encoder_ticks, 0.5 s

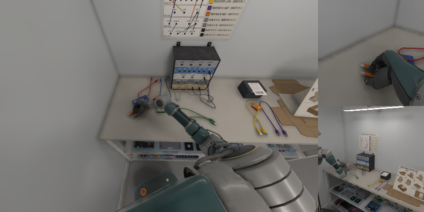R joints 13 25 -22 97 56 -54 19, 522 -30 21, -12 64 -76, 98 20 0, 13, tips 15 26 125, 16 66 125, 6 44 74, -10 40 66, -22 39 59. Torso joints 722. Base. Camera 119 -30 633, 53 -21 -82, -37 -93 0
2198,2334,1795,3156,2688,1435,2265,13,15,26,125,16,66,125,6,44,74,-10,40,66,-22,39,59,722,0,0,2048

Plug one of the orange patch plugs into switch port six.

2195,2328,1790,3133,2693,1452,2245,14,16,27,125,15,67,125,6,44,74,-10,40,67,-21,39,59,722,0,0,2048
